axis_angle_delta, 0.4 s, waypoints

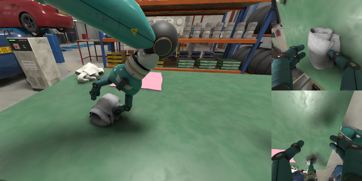R 392 -314 989, -1 30 -96, -100 -2 0, 70, tips 0 -44 145, 12 43 147, -12 43 147. L 465 131 864, 11 63 -77, -14 -76 -63, 65, tips 0 42 146, 12 -41 148, -12 -39 148. Base. Head 6 29. Camera 198 9 1060, 87 9 -48, 10 -99 0

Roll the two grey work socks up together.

right position: 0.0 0.0 0.0; gripper: 7.0; thumb: 0.0 0.0 0.0; index: 0.0 0.0 0.0; middle: 0.0 0.0 0.0
left position: -0.1 -0.3 0.6; rotation: -1.00 0.08 0.05 0.7; gripper: 8.6; thumb: 0.0 1.4 -0.1; index: 0.0 -0.7 -0.1; middle: 0.0 -0.9 -0.1
